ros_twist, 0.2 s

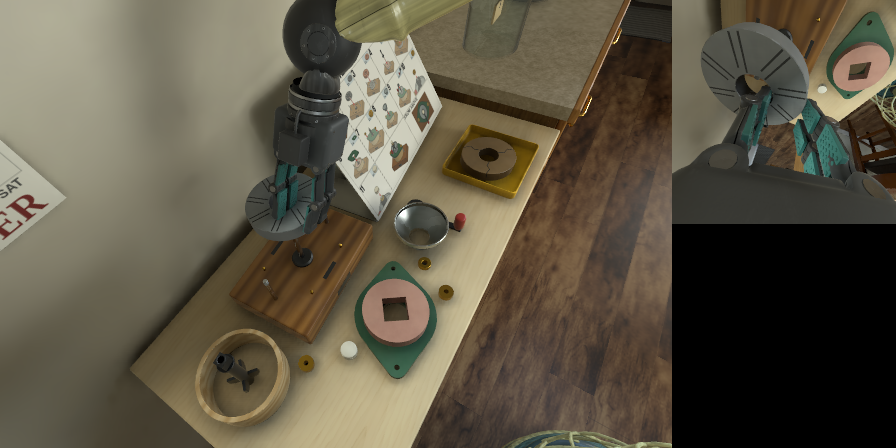R 797 -20 256, 4 41 -91, -99 -12 -9, 41. Camera 526 183 675, 41 -41 -82, -80 -58 -12

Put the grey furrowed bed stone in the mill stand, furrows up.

twist: {linear: {x: 0.015, y: -0.008, z: -0.182}, angular: {x: 0.00, y: 0.00, z: 0.00}}
gripper: {position: 0.028}
